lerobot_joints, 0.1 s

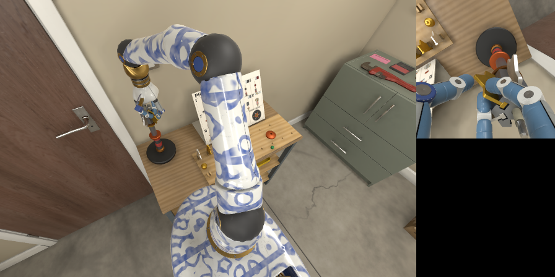R joints 18 35 38 86 -22 68 -7, 558 66 327, -1 -1 -100, 86 51 -2, 14, tips 0 -24 147, 10 3 147, -10 3 147. Torso joints 592. Base. Head -29 54. Camera 4 116 866, 51 -28 -81, -48 -88 0
{"j1.pos": 18.2, "j2.pos": 34.7, "j3.pos": 38.3, "j4.pos": 85.9, "j5.pos": -22.5, "j6.pos": 68.2, "j7.pos": -6.9, "grip.pos": 10, "thumb_x.pos": 0.0, "thumb_y.pos": -24.5, "thumb_z.pos": 146.6, "index_x.pos": 9.9, "index_y.pos": 3.1, "index_z.pos": 147.0, "middle_x.pos": -9.6, "middle_y.pos": 3.4, "middle_z.pos": 147.0, "t1.pos": 591.9, "forward.pos": 0.0, "left.pos": 0.0, "turn_left.pos": 0.0, "pan.pos": -28.6, "tilt.pos": 54.3}

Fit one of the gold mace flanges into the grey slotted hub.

{"j1.pos": 18.5, "j2.pos": 33.9, "j3.pos": 38.5, "j4.pos": 85.7, "j5.pos": -22.0, "j6.pos": 69.1, "j7.pos": -7.3, "grip.pos": 14, "thumb_x.pos": 0.0, "thumb_y.pos": -28.5, "thumb_z.pos": 146.6, "index_x.pos": 11.9, "index_y.pos": 5.1, "index_z.pos": 147.0, "middle_x.pos": -11.6, "middle_y.pos": 5.4, "middle_z.pos": 147.0, "t1.pos": 592.0, "forward.pos": 0.0, "left.pos": 0.0, "turn_left.pos": 0.0, "pan.pos": -28.5, "tilt.pos": 54.2}
